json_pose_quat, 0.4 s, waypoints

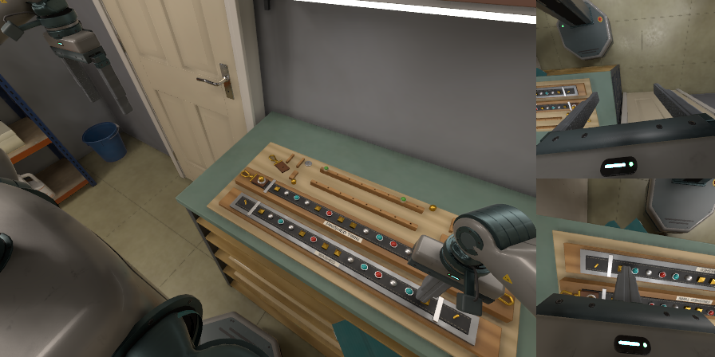R 423 -435 60, 0 1 -100, 7 100 1, 0. L 402 396 334, 0 0 -100, 0 100 0, 128. Base. Camera 118 -285 666, 54 39 -74, 51 -86 -8
{"right": {"position": [0.423, -0.435, 0.060], "rotation": [0.002, -0.035, -0.999, -0.003], "gripper": 0.000}, "left": {"position": [0.402, 0.396, 0.334], "rotation": [0.002, -0.001, -1.000, 0.001], "gripper": 0.128}, "base": [0.000, 0.000, 0.000]}

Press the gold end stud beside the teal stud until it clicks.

{"right": {"position": [0.421, -0.447, 0.045], "rotation": [0.000, -0.035, -0.999, -0.001]}, "left": {"position": [0.401, 0.398, 0.334], "rotation": [0.001, -0.001, -1.000, 0.002]}}
